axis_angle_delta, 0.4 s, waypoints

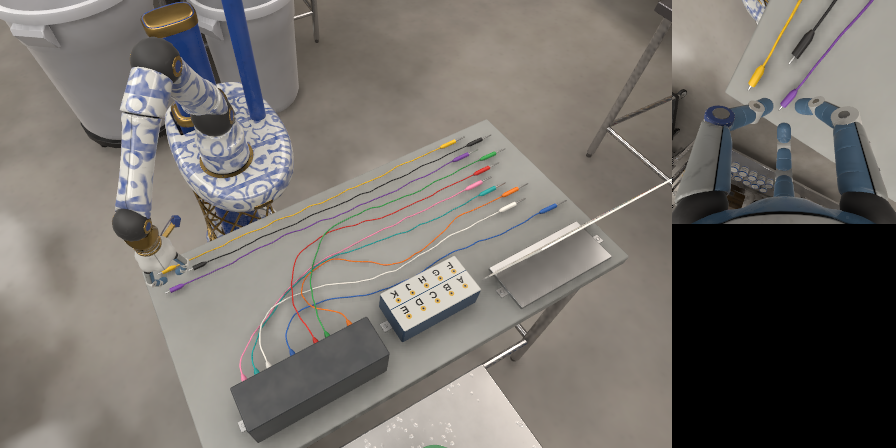R 361 -265 960, -11 1 -99, 99 13 -10, 29, tips 0 -23 146, 19 12 146, -19 11 147. Base. Camera 1084 -131 2007, -51 24 -83, 47 88 -4

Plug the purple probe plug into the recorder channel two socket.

position: 0.2 -0.4 -0.7; rotation: -0.86 0.06 0.51 0.3; gripper: 2.9; index: 0.0 0.0 0.0; middle: 0.0 0.0 0.0
base: 0.0 0.0 0.0
